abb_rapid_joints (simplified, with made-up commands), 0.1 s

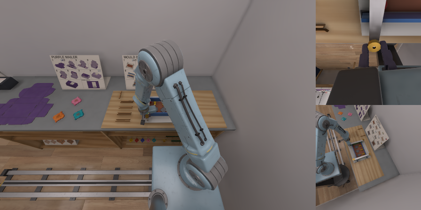R joints -40 37 -1 122 -5 24 20, 386 273 94, 0 0 -100, 22 -98 0, 25. Torso joints 523. Base. Head 0 54. Camera 13 184 741, 59 0 -81, 0 -100 0
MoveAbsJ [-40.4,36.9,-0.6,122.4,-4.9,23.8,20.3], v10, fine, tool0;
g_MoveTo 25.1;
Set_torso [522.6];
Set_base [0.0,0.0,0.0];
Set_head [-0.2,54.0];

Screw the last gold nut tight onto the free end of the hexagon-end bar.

MoveAbsJ [-45.5,37.6,-7.6,121.3,6.1,25.2,38.1], v300, fine, tool0;
g_MoveTo 16.1;
Set_base [0.0,0.1,0.0];
